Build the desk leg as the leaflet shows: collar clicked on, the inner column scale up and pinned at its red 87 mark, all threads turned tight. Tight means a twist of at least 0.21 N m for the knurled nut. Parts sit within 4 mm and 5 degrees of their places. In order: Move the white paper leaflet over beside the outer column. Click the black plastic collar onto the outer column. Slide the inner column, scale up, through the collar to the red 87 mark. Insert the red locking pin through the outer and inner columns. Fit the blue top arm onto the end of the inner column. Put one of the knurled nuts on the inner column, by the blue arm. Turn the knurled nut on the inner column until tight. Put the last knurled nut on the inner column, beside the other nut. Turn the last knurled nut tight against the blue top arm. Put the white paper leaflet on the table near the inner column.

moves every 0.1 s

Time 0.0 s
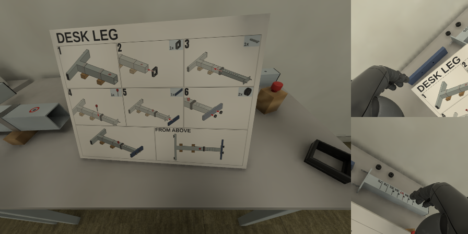C545 R529500317500600500518500598096t515488623i521606624m504606625r487607622l472604602e577494252 L434491308500600500482500402096t515512623i521394624m504394625r487393622l472396602e388504262 E511522

R501499499 L501499499
R501496498 L501496498
R500491496501500500500e499495499 L501491496501500500500e500494499
R500484495e498488497 L500484495e500488497
R500478494e498481495 L500479494e499482496
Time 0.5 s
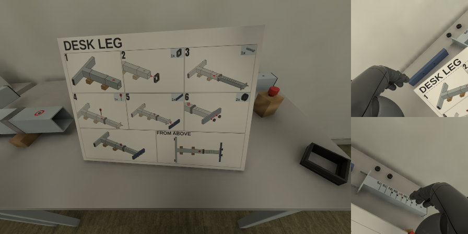C544 R529500318500600500518499598096t515488623i521606624m504606625r487607622l472604602e577496253 L435491310500600501482501402096t515512623i521394624m504394625r487393622l472396602e388506264 E511522

R501476496e496477494 L500476495e500479498
R501472498501500500500e494474493 L501472497501500500500e503476499
R501471499e492474493 L501470499e506475501
R501474499e493476494 L501474500e505478500
R501477499e494477495 L501477499e503479499
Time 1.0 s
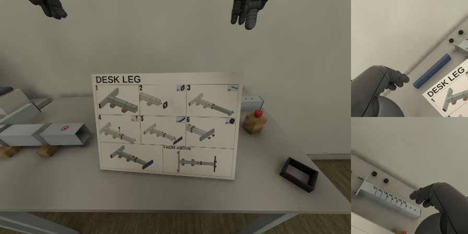C538 R532504329500600501519499598096t515488623i521606624m504606625r487607622l472604602e576500260 L437496321501600502481502402096t515512623i521394624m504394625r487393622l472396602e392512275 E511522

R501477499e495477494 L501477499e502479498
R501478499e495477494 L501477498e502479498
R501478499e494478494 L501477499e503479498
R501480499e495480495 L501480499e502481498
R501480499e495480496 L502481500e502481498
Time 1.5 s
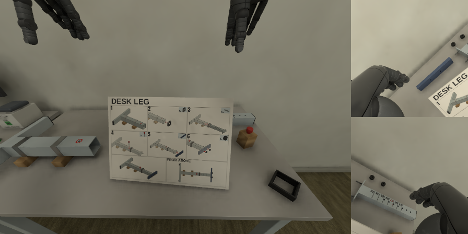C534 R534508338500600501519499598096t515488623i521606624m504606625r487607622l472604602e576504266 L439500330501600501481502402096t515512623i521394624m504394625r487393622l472396602e395516283 E511522

R501481499e496480496 L502480499e502481498
R501478499e494478495 L501477499e504479499
R501478499500500500500e494478495 L501478499e503480499
R502478500e493478496 L501478500e503479499
R501478500e493477496 L501477500e504479498
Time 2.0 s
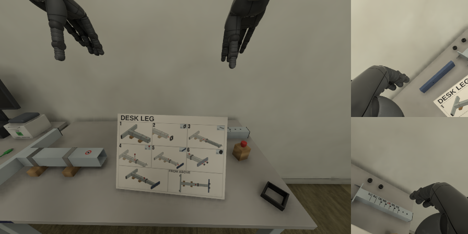C530 R536512347500600501520499598096t515488623i521606624m504606625r487607622l472604602e575508272 L441504339501600501480502402096t515512623i521394624m504394625r487393622l472396602e398520291 E511522

R501480500e494479496 L501478500500500500500e503480499
R501480499e495479496 L502479500e503480499
R502479500e494479496 L502479500e503480499
R502479500e494479497 L501479499e503480499
R501479500e493479497 L501479499e503480499
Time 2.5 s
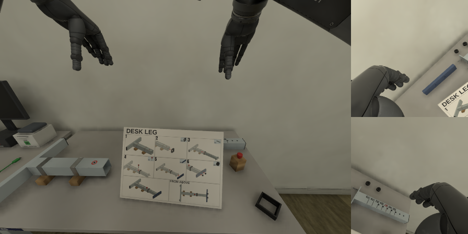C527 R537515354500600501520499598096t515488623i521606624m504606625r487607622l472604602e573510276 L443507347501600501480501402096t515512623i521394624m504394625r487393622l472396602e401523297 E511522

R501480500500500500500e493480497 L501480500499500500500e504480499
R501482500e494481498 L502481500e504481499
R502484500e496483499 L502483500e502483499
R502486499500500500500e499484499 L502486500e499485499
R501491499e500488500 L501490500e498490500
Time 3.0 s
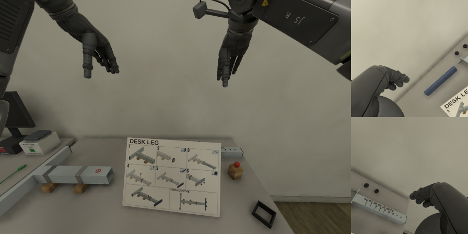C526 R538518359501600500520500598096t515488623i521606624m504606625r487607622l472604602e572511279 L444509352501600500480500402096t515512623i521394624m504394625r487393622l472396602e403524300 E511522

R501496499e500493502 L501495500
hold
R501499499500500501500 L501499499
hold
hold
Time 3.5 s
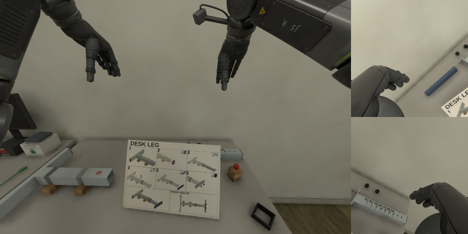C525 R539520360500600500520500598096t515488623i521606624m504606625r487607622l472604602e573512280 L444511353501600500480500402096t515512623i521394624m504394625r487393622l472396602e403526301 E511522

hold
B500503496
B502511486
B504522473
B506533459
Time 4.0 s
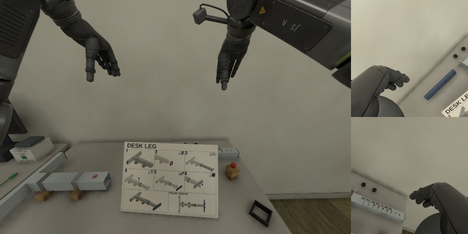C525 R538520360499600500520500598096t515488623i521606624m504606625r487607622l472604602e572512282 L444511353500600501480501402096t515512623i521394624m504394625r487393622l472396602e402526300 E511522

B508541449
B510548440
B511553434
L502498499500500501500 B512557428
B512556428
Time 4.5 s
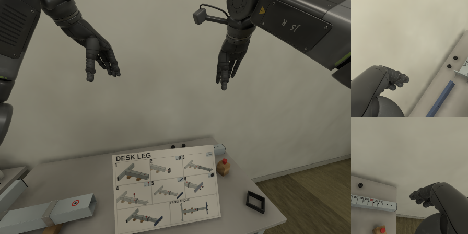C525 R539520360500600500520500598096t515488623i521606624m504606625r487607622l472604602e573512281 L444511353501600500480500402096t515512623i521394624m504394625r487393622l472396602e403526302 E511522

B512555430
B511551436
B509545443
R504499498 L503498498 B507538451
R504499497500500500500 L503498497 B505528463
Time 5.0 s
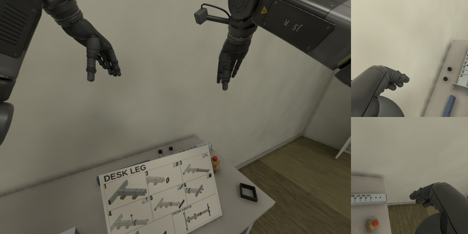C525 R539520360500600500520500598096t515488623i521606624m504606625r487607622l472604602e575512280 L445511353500600500480500402096t515512623i521394624m504394625r487393622l472396602e405525301 E511522

B503518477
B501507491
hold
hold
hold
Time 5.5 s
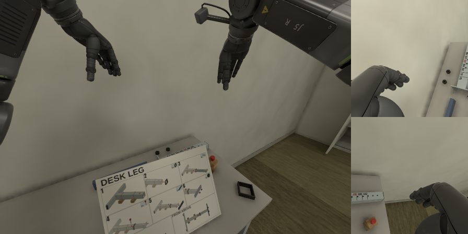C525 R539520360500600500520500598096t515488623i521606624m504606625r487607622l472604602e574512280 L445511353500600500480500402096t515512623i521394624m504394625r487393622l472396602e403525302 E511522

R497499500
hold
hold
hold
hold
